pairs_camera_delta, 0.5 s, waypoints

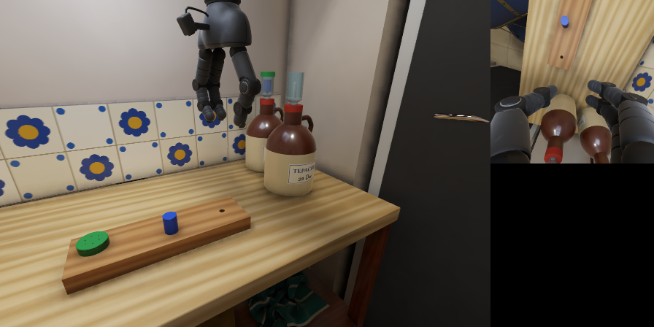R -36 -99 438, 0 92 38, -68 -28 68, 52, tips 0 -38 177, 15 37 178, -15 37 178. Base. Head 23 21. Camera 277, 0 -93 -36

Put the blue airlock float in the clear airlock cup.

position x=-91 y=+145 z=-78 rotation rx=-1.1 ry=-0.1 rz=+0.1 grip=+1 thumb thumb_x=+0 thumb_y=+0 thumb_z=+0 index index_x=+0 index_y=-1 index_z=+0 middle middle_x=+0 middle_y=+0 middle_z=+1 | base forward=+0 left=+0 turn_left=+0.0 | head pan=-0.1 tilt=+0.1
